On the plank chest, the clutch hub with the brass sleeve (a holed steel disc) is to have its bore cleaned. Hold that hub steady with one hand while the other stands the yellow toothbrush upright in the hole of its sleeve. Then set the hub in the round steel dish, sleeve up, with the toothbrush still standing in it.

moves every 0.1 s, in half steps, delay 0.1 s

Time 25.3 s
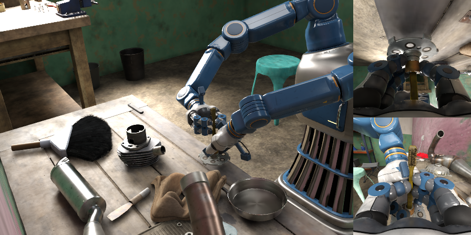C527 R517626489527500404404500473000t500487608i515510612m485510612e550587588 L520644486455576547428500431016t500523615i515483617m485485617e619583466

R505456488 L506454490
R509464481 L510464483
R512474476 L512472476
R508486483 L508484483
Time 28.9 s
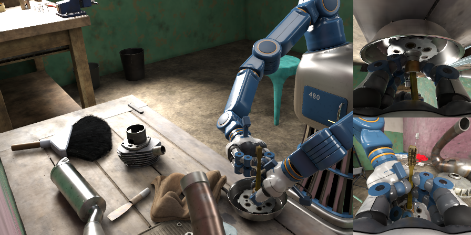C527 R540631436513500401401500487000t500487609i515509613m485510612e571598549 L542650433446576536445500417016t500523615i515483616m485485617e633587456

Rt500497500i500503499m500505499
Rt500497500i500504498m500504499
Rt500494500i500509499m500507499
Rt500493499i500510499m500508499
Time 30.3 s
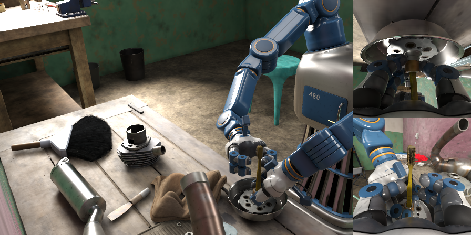C527 R540631438513500401401500487023t500476608i515522609m485522609e568597553 L543650433446576536445500417019t500525615i516482617m484484617e633587456

R495496535 Lt500501499m500498499
R495492541t500497500i500503500m500503500 Lt500502500i499497500m500497500
R494486552t500492500i500509500m500509500 L504496499t500510500i499488500m501487500
R491480558t500488500i500512500m500512500 L507490496t500514500i500485500m501484500
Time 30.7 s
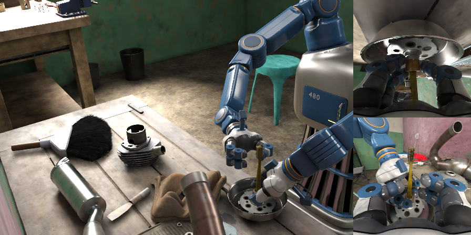C527 R539630448513500401401500487028t500474608i515524609m485524609e559595565 L543649433446576536445500417025t500528615i515479617m484480617e634587456

R492476562 L512482492500498500500t500511500
R492474562t500494500 L518474491t500501500i500496500m500495500
R492478554 L527464484502492499500t500503501i500495501m500493501
R495484541 L534454480505484496500t500507501i500491501m500490501
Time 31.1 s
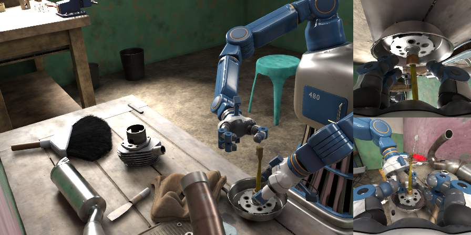C527 R537625461513500401401500487047t500464608i515534609m485534609e553592581 L547644431445576535448501415045t500536615i515468617m485469617e640583451

R500490521 L542444474507478496500t500506500m500491500e565464465
R500496506 L544438471509476495500t500504500
L539446475507478496500
L531458483506482498500
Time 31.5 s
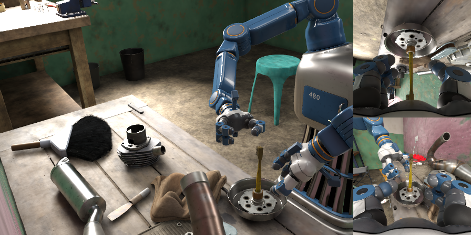C527 R537624463513500401401500487047t500464608i515534609m485534609e552591584 L555631425442576529463507407059t500542616i515460618m485460617e654574445

L516476491
L505492496502498499500
hold
hold
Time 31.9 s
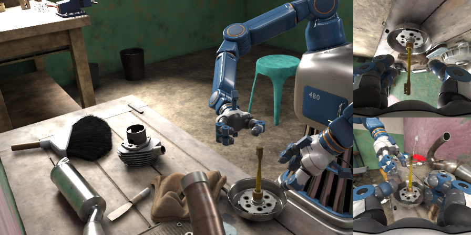C527 R537624463513500401401500487047t500464608i515534609m485535609e552591584 L558629423441576528467509406059t500542616i515460618m485460617e657572444

hold
hold
hold
hold
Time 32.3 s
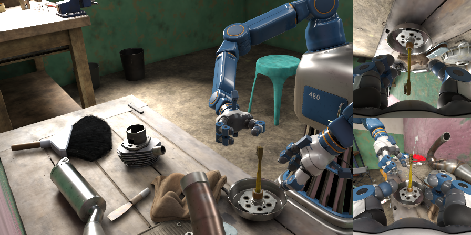C527 R537624463513500401401500487047t500464608i515534609m485535609e552591584 L558629423441576528467509406059t500542616i515459618m485460617e657572444

hold
hold
hold
hold
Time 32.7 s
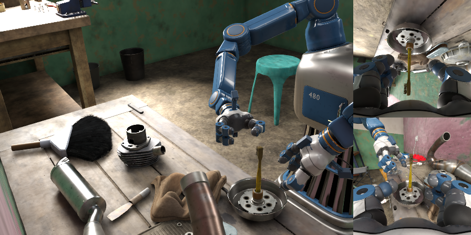C527 R537624463513500401401500487047t500464608i515534609m485535609e552591584 L558629423441576528467509406059t500542616i515459618m485460617e657572444

done
